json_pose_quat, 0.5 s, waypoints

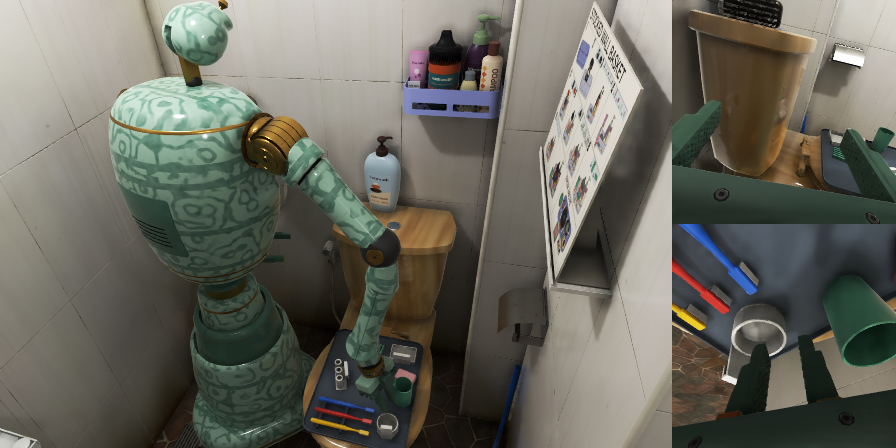R 25 -523 74, -3 -35 -94, 100 -9 1, 26. L 262 5 237, 46 -89 0, -89 -46 -1, 106. Base. Camera -608 -885 1228, 64 49 -60, 56 -83 -7
{"right": {"position": [0.025, -0.523, 0.074], "rotation": [0.121, 0.728, 0.663, -0.129], "gripper": 0.026}, "left": {"position": [0.262, 0.005, 0.237], "rotation": [0.365, 0.600, -0.372, 0.607], "gripper": 0.106}, "base": [0.000, 0.000, 0.000]}

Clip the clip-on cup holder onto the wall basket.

{"right": {"position": [0.022, -0.543, 0.027], "rotation": [0.121, 0.725, 0.666, -0.128]}}
